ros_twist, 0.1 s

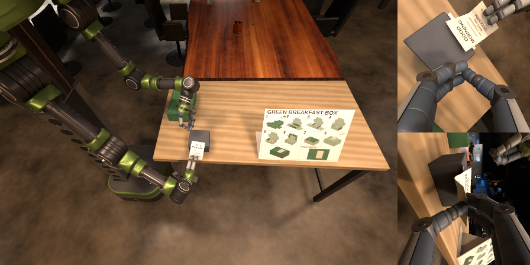R 593 -201 877, 18 98 -9, 2 9 100, 0, tips 0 -3 142, 12 8 147, -12 7 147. L 552 -51 957, 12 -40 -91, -69 -69 21, 0, tips 0 5 144, 12 -3 146, -12 -5 146. Base. Camera 718 -663 1817, -10 56 -82, 99 8 -7

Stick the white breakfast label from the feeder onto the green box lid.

right_twist: {linear: {x: -0.014, y: -0.084, z: 0.096}, angular: {x: -0.19, y: 0.07, z: 0.00}}
right_gripper: {position: 0.000}
right_thumb: {thumb_x: 0.000, thumb_y: 0.000, thumb_z: 0.000}
right_index: {index_x: 0.000, index_y: 0.000, index_z: 0.000}
right_middle: {middle_x: 0.000, middle_y: 0.000, middle_z: 0.000}
left_twist: {linear: {x: 0.000, y: 0.000, z: 0.000}, angular: {x: 0.00, y: 0.00, z: 0.00}}
left_gripper: {position: 0.000}
left_thumb: {thumb_x: 0.000, thumb_y: 0.000, thumb_z: 0.000}
left_index: {index_x: 0.000, index_y: 0.000, index_z: 0.000}
left_middle: {middle_x: 0.000, middle_y: 0.000, middle_z: 0.000}
cmd_vel: {linear: {x: 0.000, y: 0.000}, angular: {z: 0.00}}
